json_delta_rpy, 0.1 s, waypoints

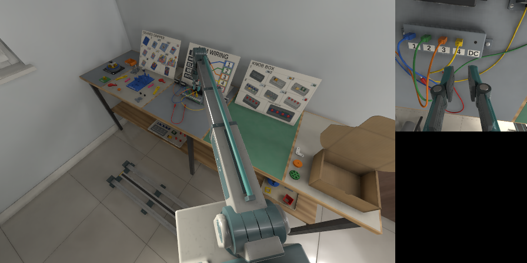R 881 2 930, 4 7 -100, -57 -81 -8, 20. Base. Camera 28 156 1561, 60 -11 -79, -19 -98 0

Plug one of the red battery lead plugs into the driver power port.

{"arm": {"position": {"x": -42.1, "y": 15.0, "z": -1.2}, "rotation": {"roll": -8.0, "pitch": -13.2, "yaw": 4.5}}}
